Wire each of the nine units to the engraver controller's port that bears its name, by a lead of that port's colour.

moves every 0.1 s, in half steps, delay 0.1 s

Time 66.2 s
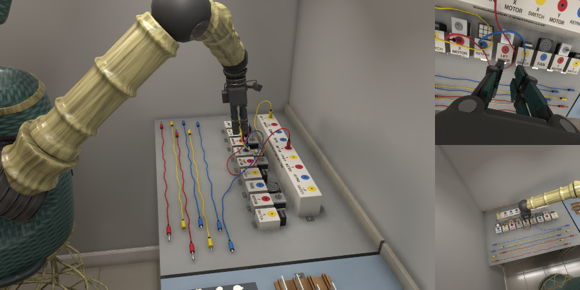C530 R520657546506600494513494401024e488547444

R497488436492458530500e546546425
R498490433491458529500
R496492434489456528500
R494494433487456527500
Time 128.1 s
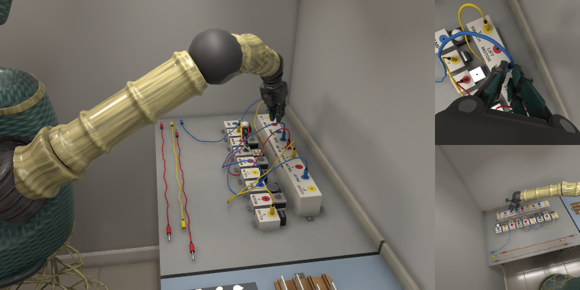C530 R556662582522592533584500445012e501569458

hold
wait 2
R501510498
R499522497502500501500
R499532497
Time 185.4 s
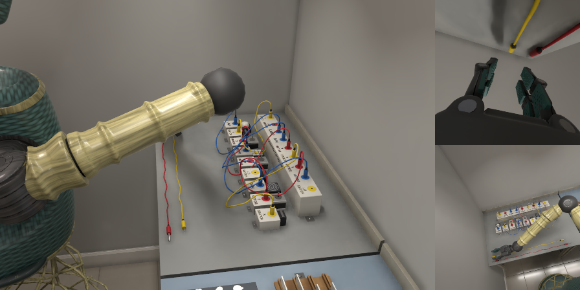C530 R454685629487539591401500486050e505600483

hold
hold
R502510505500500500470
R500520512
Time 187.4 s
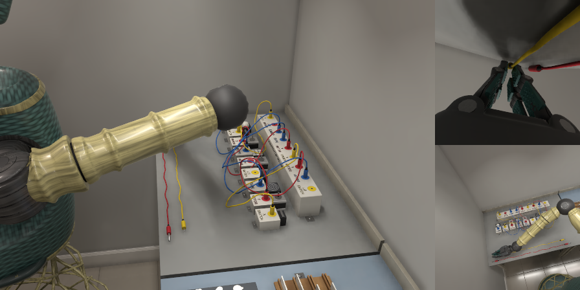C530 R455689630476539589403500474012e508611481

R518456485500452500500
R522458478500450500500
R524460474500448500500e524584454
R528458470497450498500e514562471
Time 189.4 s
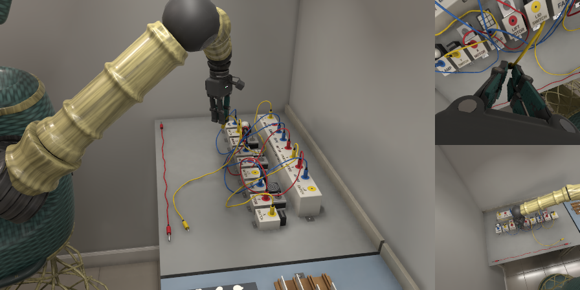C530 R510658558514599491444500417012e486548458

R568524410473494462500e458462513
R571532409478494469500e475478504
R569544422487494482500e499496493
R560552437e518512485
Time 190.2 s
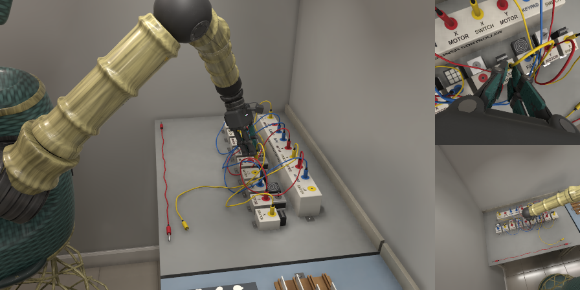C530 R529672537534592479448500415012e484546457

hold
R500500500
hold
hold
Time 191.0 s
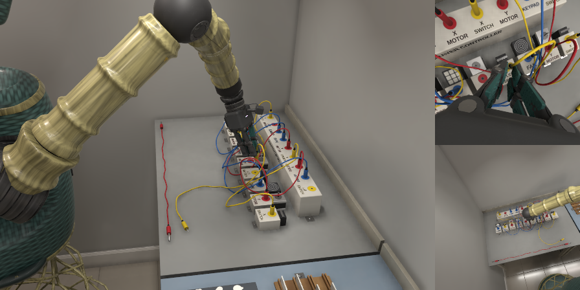C530 R529674537533592479448500415012e485547458

R499532502497500501500
R499536502497500501500e514520517
R500530500497500501500
R500522500
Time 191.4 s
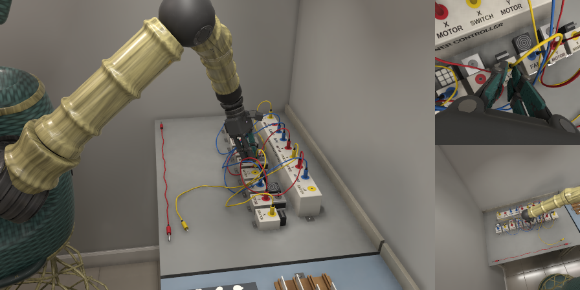C530 R529681537533592477448497415012e487551461

R500514500
R498514499
R498518499
R500524500
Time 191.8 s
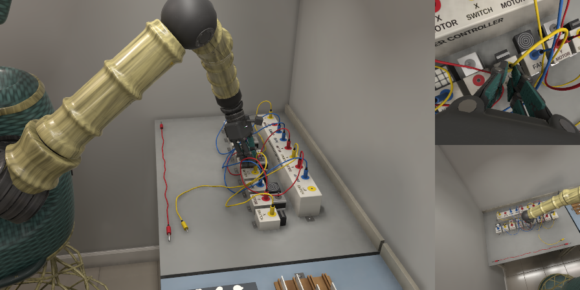C530 R529684537533592477448498415012e487552463

R500528500
R497530501
R498528499e515518497
hold
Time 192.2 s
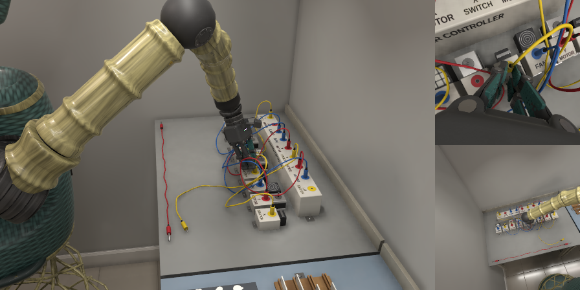C530 R529686537535591476448498415012e487553466

hold
R500516500
R500508500
R500498500
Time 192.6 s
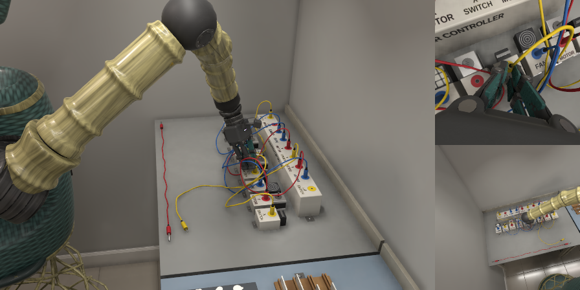C530 R529686537534591477448497415012e487553465

R500496500
hold
hold
hold
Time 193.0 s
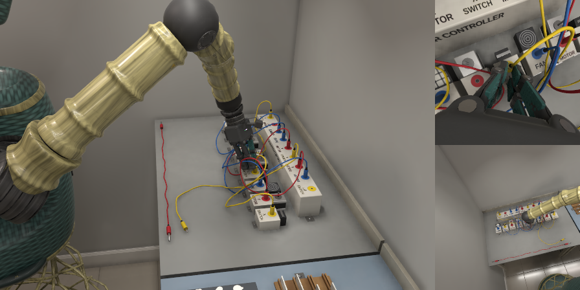C530 R529686537532592477448497415012e488553464

R500496500500500500512
hold
hold
hold
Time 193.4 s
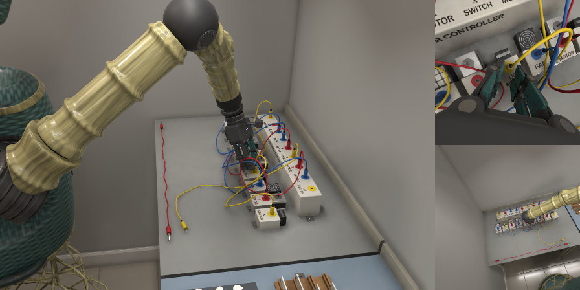C530 R529685537532592477448497415024e488553463

R498494499
R498478499
R495452497e489478475
R489422491500498500500e480464457
R483412481503488506500e482458430
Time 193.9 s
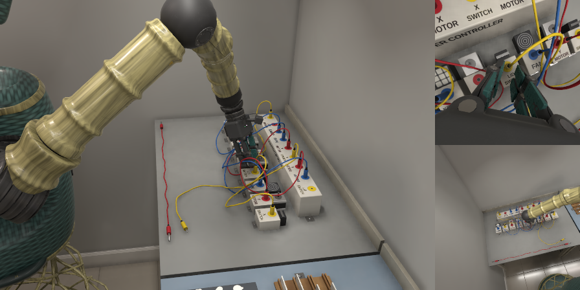C530 R528675536533592478449498414024e485548458

R476426473507470513500e496470400
R476448469508458518500e514492384
R478464469508454523500e526512384
R480474470507454524500e530526393
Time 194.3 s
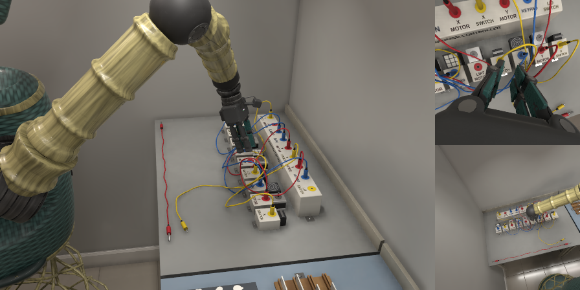C530 R524663531527596489470498405024e487545435

R481478473504454525500e531536403
R482480471502456526500e531544416
R480482470499456527500e529546427
R480484470499456527500
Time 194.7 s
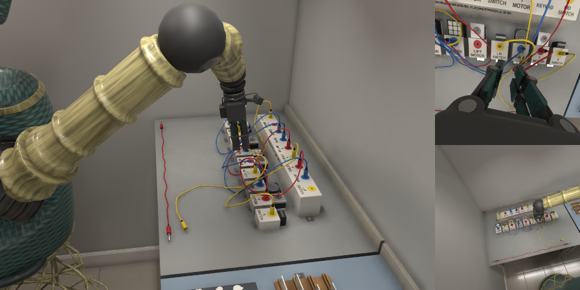C530 R519657524509600499509498400024e493553416

R478486469496454528500
R479488468493454526500
R478488469491456525500e521534479
R476492469489456524500e520532488
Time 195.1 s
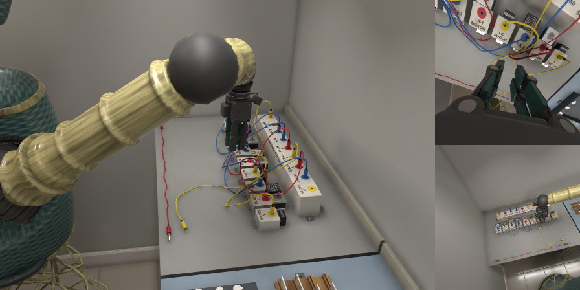C530 R514654517491599494542498409024e497560408

R476494469487454523500e516524500
R474496469485454523500e513518510
R473496471482456520500e512514516
R472498468480456519500
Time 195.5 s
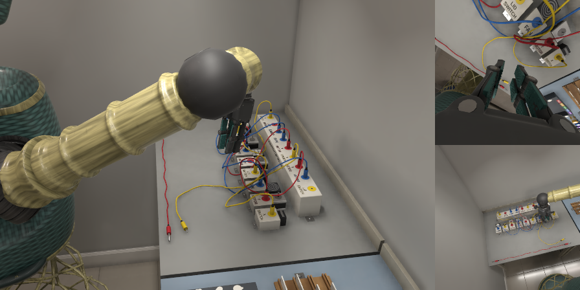C530 R509653510480596481568499426024e500565408

R472500468479456518500
R471502470478454515500
R470506472477454512500e507502533
R468508471475456511500
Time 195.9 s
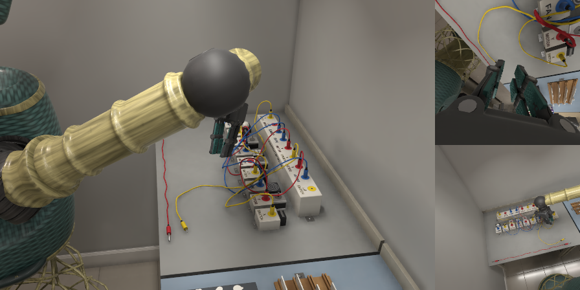C530 R503653503480589459589499454024e501565414

R468510471475456509500e489474549
R467512473476454507526e469444565
R464512473475454504500e460436572
R464514473474456502500e459442573
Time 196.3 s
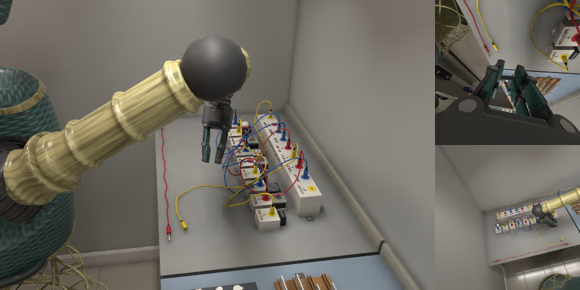C530 R497656497492579439599500487034e496556426

R467518473475456500500e457446577
R465524472473456499500e465462579
R458528472471458495500e458464596
R453542469465466492500e456474620
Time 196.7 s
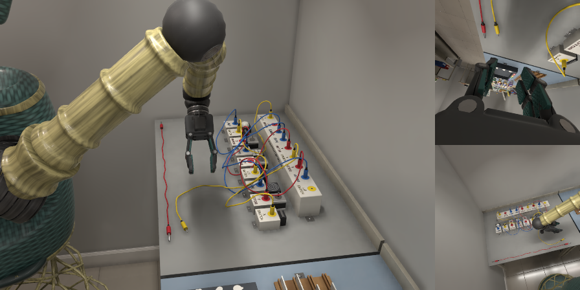C530 R489661490515564425598500520050e487546444

R449560465463474489500
R452576467467482489500
R463588472479492493500e514564606
R474578481489500496500e524566573
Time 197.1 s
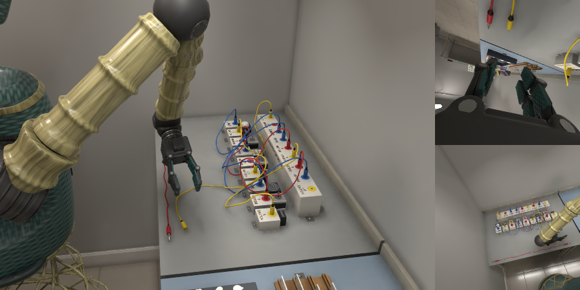C530 R479675483534542416593500537050e485553472

R487556490e521548541
R495532497
hold
hold
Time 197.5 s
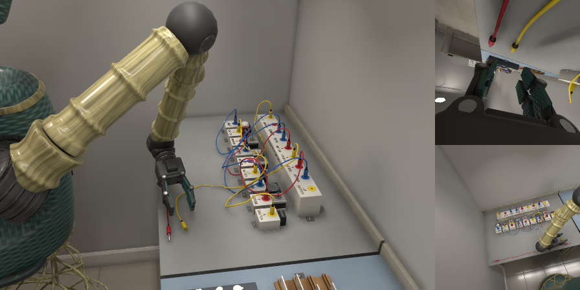C530 R476686481534539414593500537050e487560478

hold
hold
R501510498500498500470
R501520494499496502500
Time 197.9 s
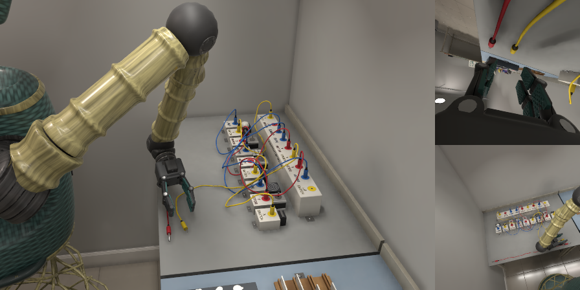C530 R476686481534539414593500537050e488560478

R502530492499494502500
R500536496500494500500e512530516
R499530497
R500520500
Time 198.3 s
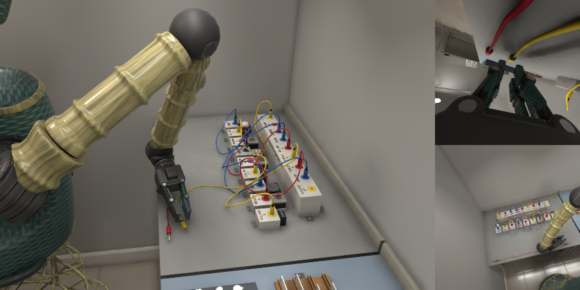C530 R477693479537539416592500540020e490566481

R500512500
R498510499500500500480
hold
hold
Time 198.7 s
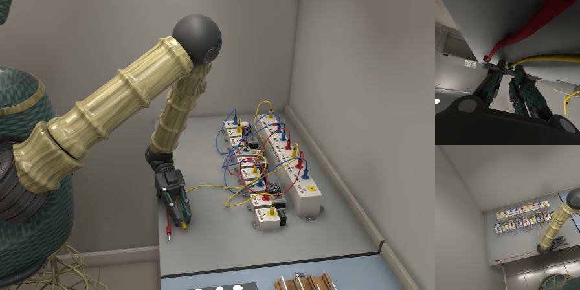C530 R477695479537538415592500540012e490567483

hold
R500502500
R500490500
R504470500503500502500
R518436501511500504500e491438429
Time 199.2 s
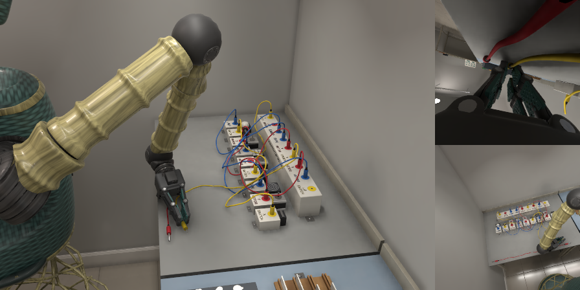C530 R477694479537539416591500540012e489564480

R531414501518502508500e492418383
R544414499529504514500e493420348
R550422500535506515500e495436328
R559426501540510515500e475436335
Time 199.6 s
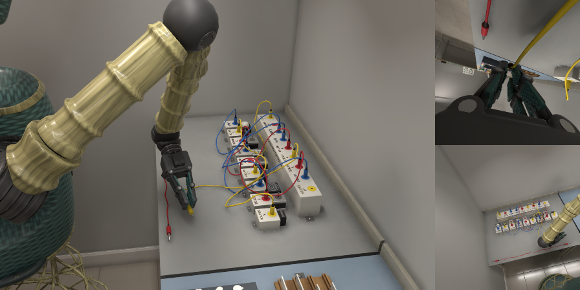C530 R485676480532556423592501539012e488548449

R570430502544516515500e444426361
R577432506547520515500e450446367
R582436509546520512500e478488358
R590446507547520510500e502522357
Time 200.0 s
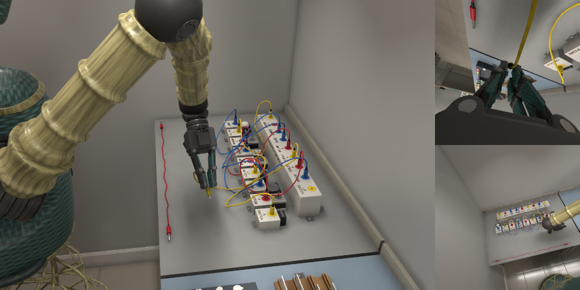C530 R502659482513584447597500525012e480538418

R595454507548522508500e511538369
R594458511547524506500e513546386
R595466514548522504500e514554400
R598476513547522501500e516558410
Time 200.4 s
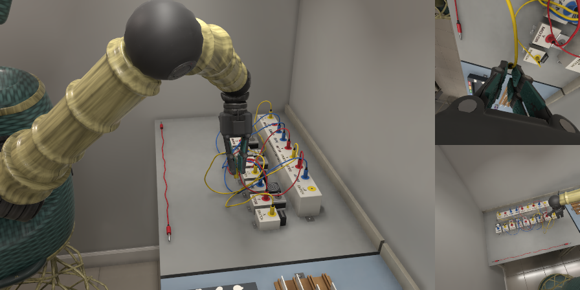C530 R523650484501598479600501509012e483548392

R601484512548522499500e517562420
R597492515549522498500e518564430
R593500518548524497500e518566435
R597512519547526494500
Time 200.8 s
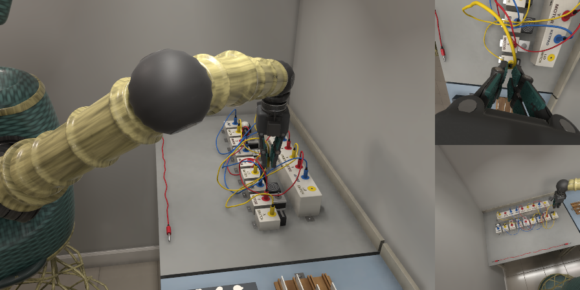C530 R545647487501599515600501492012e487561377

R605526522543528492500
R602542522532526492500
R590556523517520494500e537542520
R565556518506512497500
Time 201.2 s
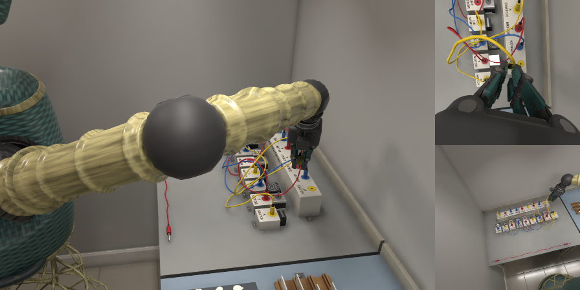C530 R567655491509592537597501474012e493573375

R534546512
R512528507
hold
R495502504498500499500
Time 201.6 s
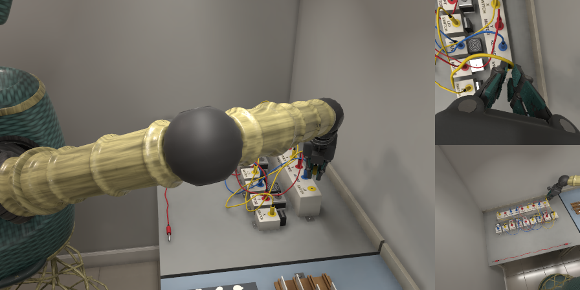C530 R572661492510592538596501472012e496576378

hold
hold
R499502502
hold
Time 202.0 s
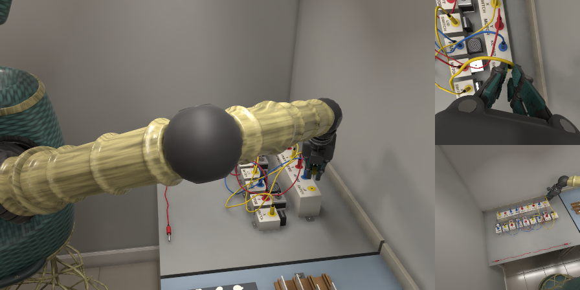C530 R572661492511592537596500472012e496575378

R498502503
hold
hold
hold
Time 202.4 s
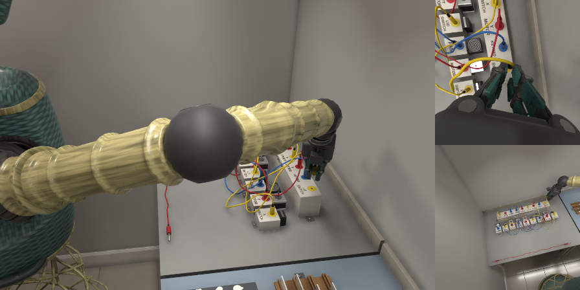C530 R572662493511592537596500472012e497575379

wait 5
R500496500
hold
hold
hold
R498510499
